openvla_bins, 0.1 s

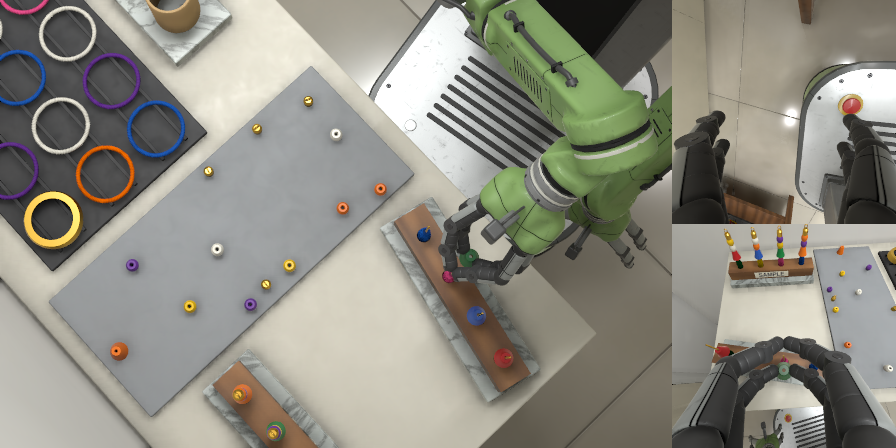R 148 42 1216, -48 52 71, -65 -75 11, 0, tips 18 -7 146, 18 7 146, -18 13 146, -18 -14 146. L 434 9 1768, 18 24 95, -79 -54 29, 126, tips 18 74 147, 18 -74 147, -18 -74 147, -18 74 147. Base. Camera 2146, 0 -14 -99

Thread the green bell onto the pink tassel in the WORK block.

125 131 128 128 128 128 0 128 128 128 128 128 128 128 128 128 128 128 128 128 128 128 128 128 128 255 128 128 128 128 128 128 128 128 128 128 128 128 128 128 128
